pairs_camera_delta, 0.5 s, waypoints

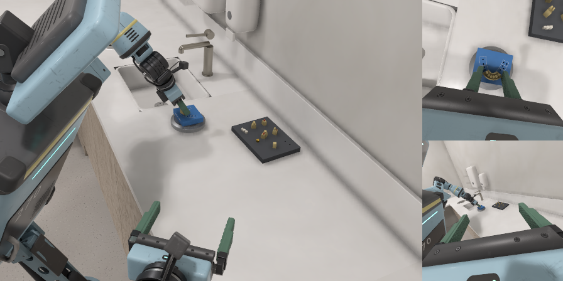R -30 122 690, 25 -52 82, 97 19 -18, 110. L -95 -113 1539, 40 58 71, 42 57 -71, 41. Base. Camera 917, 5 -79 -61

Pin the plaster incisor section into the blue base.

L: position x=+0 y=+5 z=+4 grip=-10 | base forward=+0 left=+0 turn_left=+0.0
